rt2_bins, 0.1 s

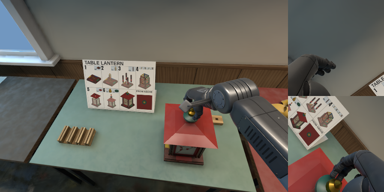R 398 -515 292, -1 0 -100, 100 9 -1, 31, tips 15 24 124, 23 70 126, 6 70 126, -10 41 63, -21 39 58. L 549 63 585, 47 -17 -87, -81 30 -50, 96, tips 15 12 123, 21 -106 124, 4 -106 125, -13 -107 122, -28 -104 102. Base. Camera 101 -330 750, 66 -4 -75, -13 -99 -6

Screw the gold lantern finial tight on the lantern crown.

0 128 128 128 128 128 161 174 128 128 128 128 128 128 128 128 128 128 128 129 128 128 128 128 128 128 128 128 128 0 128 128 128 128 128 128 128 128 128 128 128 128 128 128 128 128 128 128
